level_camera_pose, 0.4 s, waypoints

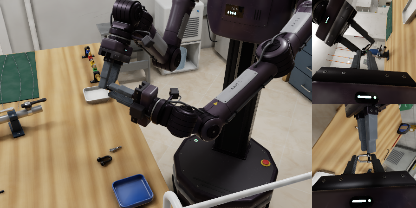R -131 506 804, -27 83 -48, -31 -55 -77, 39. L -109 509 777, -88 -14 46, -13 99 6, 16. Camera 665, 1 58 82, 100 -1 0
R467626451473583452469445423039 L473627444412486546487599506016

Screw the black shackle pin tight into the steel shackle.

R467626451473583452469445423001 L473627444412486546503594534016
